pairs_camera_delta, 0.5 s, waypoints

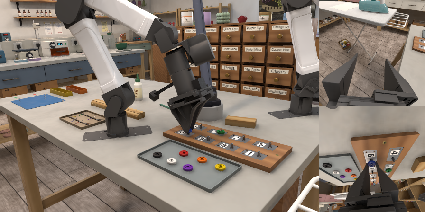R 76 58 696, 37 93 3, 61 -26 75, 21. L 557 -34 631, -22 66 -72, -91 13 40, 75. Camera 290, -5 -96 -29

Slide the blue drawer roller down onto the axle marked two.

R: position x=+1 y=-8 z=-3 rotation rx=-0.5 ry=+0.6 rz=-2.0 grip=-10
